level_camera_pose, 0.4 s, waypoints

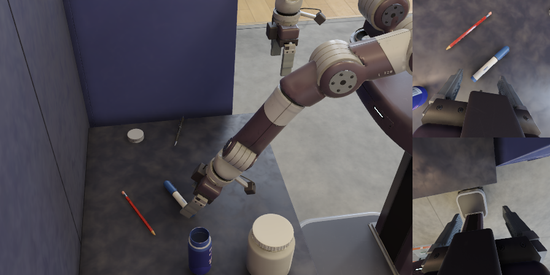R 207 697 1102, 0 100 0, -15 0 99, 94. L -32 895 774, -48 86 16, 30 0 95, 81. Camera 944, 0 66 75, 100 0 0
R552674525500600500485500599094 L492724444452586516530500595081

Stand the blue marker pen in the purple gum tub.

L487731445
